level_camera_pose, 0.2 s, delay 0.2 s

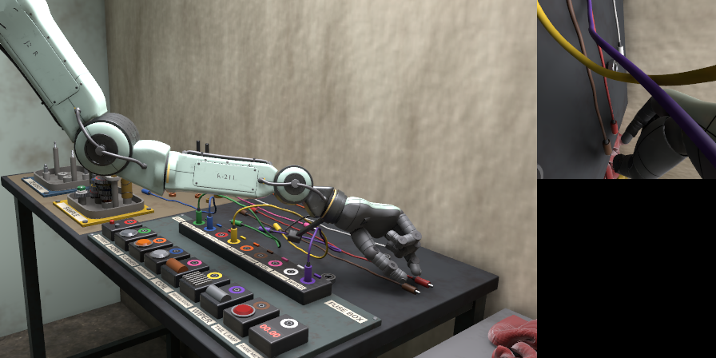R 263 436 959, 54 60 -59, 78 -8 62, 9, tips 20 36 148, 21 76 150, 8 52 90, -13 48 79. Base. Camera 476, 1 27 96, 100 -2 0
R566609490554560441578492562009t500500500i500500500m500500500r500500500 B500500500

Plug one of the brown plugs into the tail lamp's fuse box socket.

R566613490558551436577491564010i499500501m500500499
